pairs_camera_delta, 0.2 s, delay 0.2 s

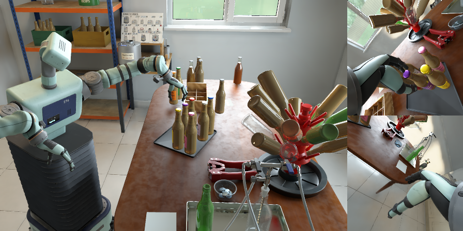R -417 183 1064, 0 87 49, 97 12 -23, 81, tips 13 -10 103, 18 89 104, 3 90 105. L 17 -84 1433, -1 87 49, -100 -2 2, 46, tips 13 -10 104, 20 -68 105, 5 -69 105. Base. Camera 899, 0 -87 -49

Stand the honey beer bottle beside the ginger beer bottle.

R: position x=+0 y=+0 z=+0 rotation rx=+0.1 ry=+0.0 rz=-0.1 | L: position x=+1 y=+25 z=-37 rotation rx=-0.5 ry=+2.3 rz=+0.8 thumb thumb_x=+0 thumb_y=-1 thumb_z=+0 index index_x=+0 index_y=+0 index_z=+0 middle middle_x=+0 middle_y=+0 middle_z=+0 | base forward=+0 left=+0 turn_left=+0.0
